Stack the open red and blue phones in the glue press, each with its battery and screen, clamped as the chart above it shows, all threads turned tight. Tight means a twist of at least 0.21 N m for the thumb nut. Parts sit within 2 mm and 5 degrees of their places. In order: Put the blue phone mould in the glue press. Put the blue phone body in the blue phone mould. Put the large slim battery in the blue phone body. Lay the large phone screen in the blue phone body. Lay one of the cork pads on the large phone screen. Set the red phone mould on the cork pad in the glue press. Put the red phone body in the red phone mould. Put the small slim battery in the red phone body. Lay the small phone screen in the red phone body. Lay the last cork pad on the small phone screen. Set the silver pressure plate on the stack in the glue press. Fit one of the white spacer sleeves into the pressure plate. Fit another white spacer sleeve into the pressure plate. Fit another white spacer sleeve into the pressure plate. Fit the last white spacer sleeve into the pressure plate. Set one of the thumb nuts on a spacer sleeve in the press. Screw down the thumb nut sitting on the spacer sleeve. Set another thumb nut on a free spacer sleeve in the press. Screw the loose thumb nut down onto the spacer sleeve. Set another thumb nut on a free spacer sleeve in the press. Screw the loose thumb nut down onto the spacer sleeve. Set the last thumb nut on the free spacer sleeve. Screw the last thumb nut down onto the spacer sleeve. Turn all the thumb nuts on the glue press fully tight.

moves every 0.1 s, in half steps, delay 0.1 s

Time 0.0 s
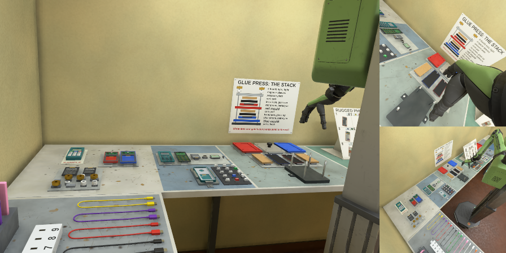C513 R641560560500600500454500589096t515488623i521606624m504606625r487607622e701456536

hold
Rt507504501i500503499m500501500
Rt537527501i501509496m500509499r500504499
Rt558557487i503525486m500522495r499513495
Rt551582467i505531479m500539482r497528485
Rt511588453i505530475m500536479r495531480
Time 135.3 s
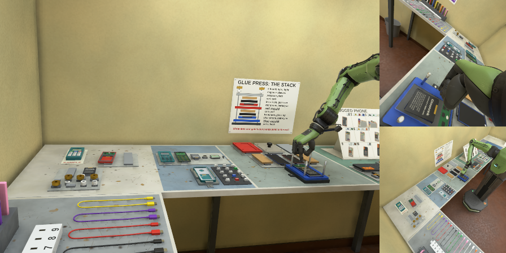C513 R632603553500600500403500478000t521544581i517548625m506543575r490540566e697510602

R499544498e498544501
R499532498e496534500
R499516498e496516502
hold
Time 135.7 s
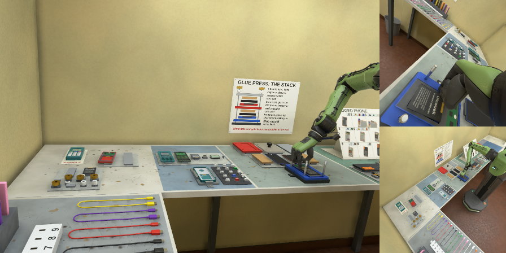C513 R632610553500600500402500478000t521544581i517548625m506543575r490540566e696517602

hold
R503500501
R503502501502500499500
R504500500
R504500498
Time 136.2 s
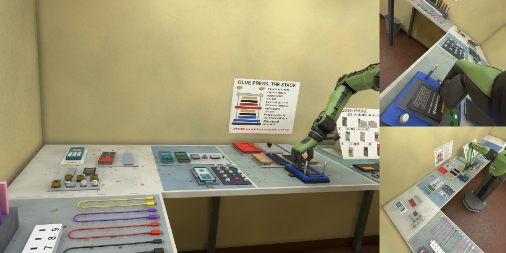C513 R633610553500600500403500478000t521544581i517548625m506543575r490540566e696517602

R504500500502500499500
hold
R503500501
hold
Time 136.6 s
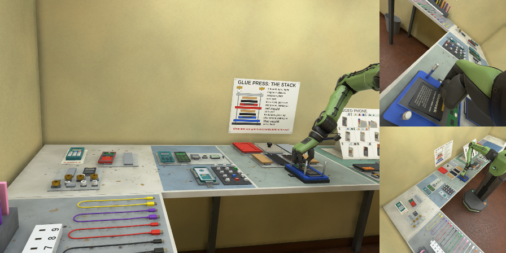C513 R633610553501600501403501478000t521544581i517548625m506543575r490540566e696517602

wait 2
R500492500e496490502
R500482500e496480502
R500478500500500500500e498476501
R502486499e500486500
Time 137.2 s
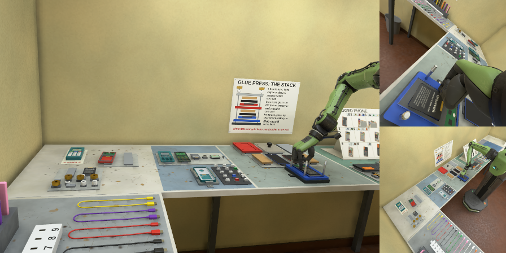C513 R633607553501600501403501478000t521544581i517548625m506543575r490540566e696514602

hold
hold
hold
hold
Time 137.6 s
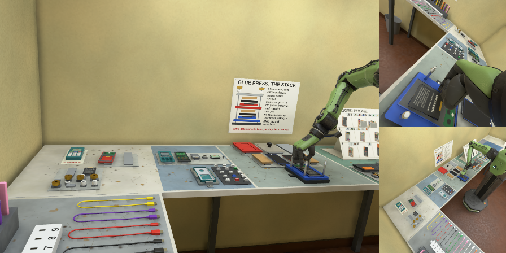C513 R633607553501600501403502478000t521544581i517548625m506543575r490540566e696513602

R500496500
R500484500e498484501
R500470500e498468501
R500460500e498458501
R500460500e500460500
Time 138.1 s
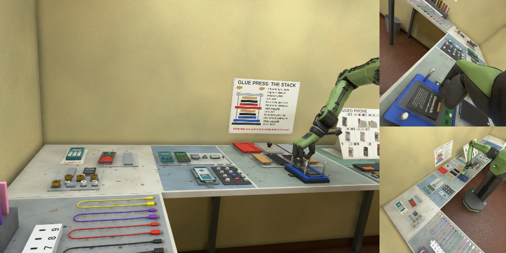C513 R633602553501600501403501478000t521544581i517548625m506543575r490540566e696507602

R500472500e500472500
hold
hold
hold
